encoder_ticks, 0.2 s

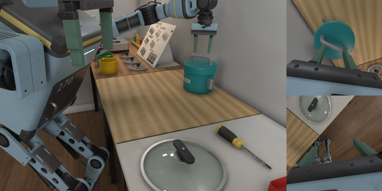R joints 23 134 35 103 137 -97 34, 402 -331 348, 0 0 -100, 0 -100 0, 110. L joints 144 43 -100 71 103 -100 -69, 605 346 202, 0 0 -100, -99 11 0, 52. Torso joints 329. Base. Camera 593 -690 438, -24 87 -43, 97 26 -2
2314,3568,2446,3221,3610,944,2431,110,3682,2539,913,2854,3218,911,1263,52,329,0,0,2048

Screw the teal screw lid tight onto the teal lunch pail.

2314,3567,2446,3221,3609,945,2431,110,3692,2536,892,2849,3231,920,1554,52,330,0,0,2048
